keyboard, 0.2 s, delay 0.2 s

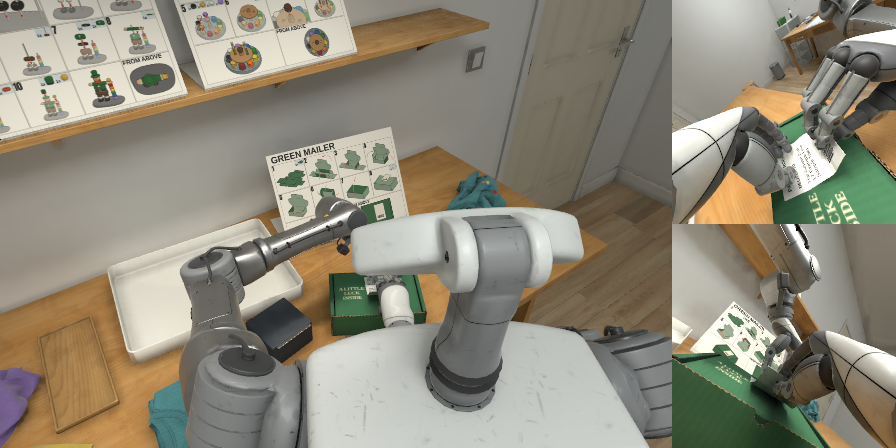R 102 853 796, -4 61 79, -3 -79 61, 0, tips 18 45 134, 25 59 135, 7 60 136, -11 56 131. L 104 870 868, 4 100 -7, -99 3 -14, 22, tips 16 -34 133, 25 -72 135, 7 -72 134, -11 -74 131. Base. Camera 1780, -1 62 78, 100 2 0

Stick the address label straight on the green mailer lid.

R> z5 thumb -1 -4 0 index 0 3 0 middle 0 3 0 ring 0 3 0 L> z6
